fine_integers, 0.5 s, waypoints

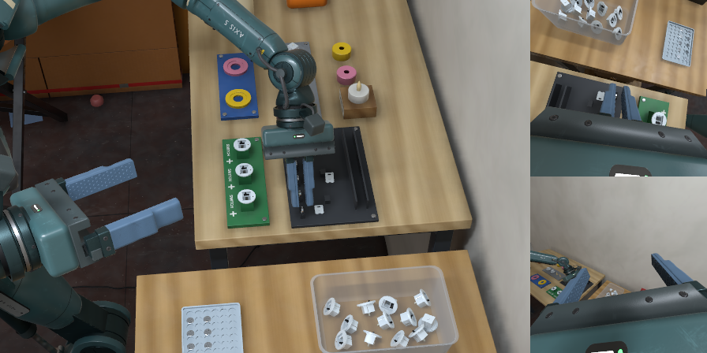R 401 -185 1280, 81 58 -7, 56 -74 37, 110. L 538 177 853, 11 -57 -81, -98 -20 0, 12. Base. Camera 592 -748 1946, -8 66 -75, 100 9 -3
40130,-18496,128039,-19123,-10560,-20218,11000,53766,17692,85346,20656,-16906,6597,1188,0,0,0

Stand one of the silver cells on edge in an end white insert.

40125,-18499,128042,-19118,-10560,-20219,11000,53847,17710,83881,20430,-17185,6492,1188,-22,15,3
